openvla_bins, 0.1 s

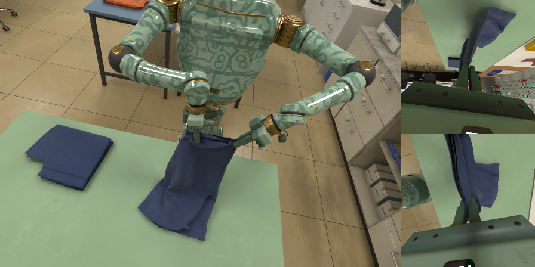R -13 18 878, 0 79 62, -7 62 -78, 7. L 129 34 869, -77 44 46, -12 60 -79, 4. Base. Camera 1756, 14 -66 -74

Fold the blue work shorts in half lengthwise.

128 127 136 128 130 130 17 128 128 137 129 128 128 0 128 128 128
